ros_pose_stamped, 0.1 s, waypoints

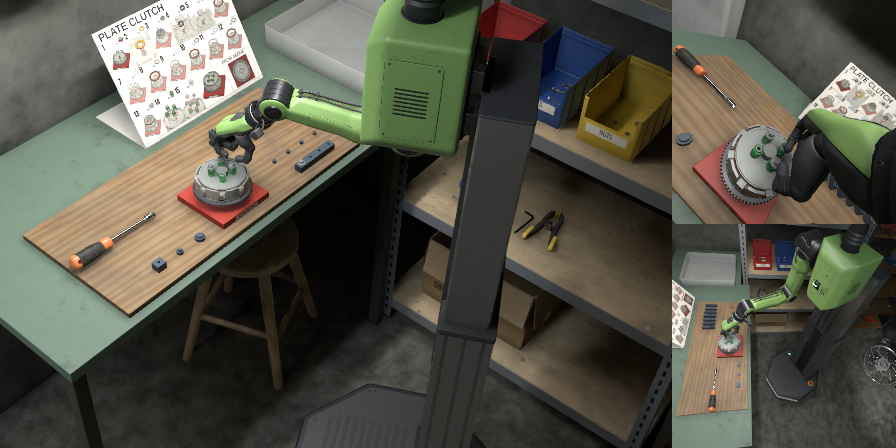R 458 -236 975, 1 0 -100, 97 -24 1, 8, tips 17 31 106, 18 63 108, 7 44 74, -10 40 66. Base. Camera -66 1304 2317, 13 -71 -69, -98 -21 4
pose: {position: {x: 0.4581, y: -0.2357, z: 0.9745}, orientation: {x: 0.788, y: 0.616, z: 0.004, w: 0.004}}
gripper: {position: 0.0079}
thumb: {thumb_x: 0.0174, thumb_y: 0.0306, thumb_z: 0.1065}
index: {index_x: 0.0179, index_y: 0.0635, index_z: 0.1081}
middle: {middle_x: 0.0066, middle_y: 0.0435, middle_z: 0.0737}
ring: {ring_x: -0.0103, ring_y: 0.0401, ring_z: 0.0661}
base: {forward: 0.0000, left: 0.0000, turn_left: 0.000}

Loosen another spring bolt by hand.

pose: {position: {x: 0.4595, y: -0.2333, z: 0.9659}, orientation: {x: 0.785, y: 0.619, z: 0.003, w: 0.003}}
gripper: {position: 0.0086}
thumb: {thumb_x: 0.0174, thumb_y: 0.0312, thumb_z: 0.1062}
index: {index_x: 0.0179, index_y: 0.0634, index_z: 0.1080}
middle: {middle_x: 0.0066, middle_y: 0.0437, middle_z: 0.0722}
ring: {ring_x: -0.0103, ring_y: 0.0401, ring_z: 0.0662}
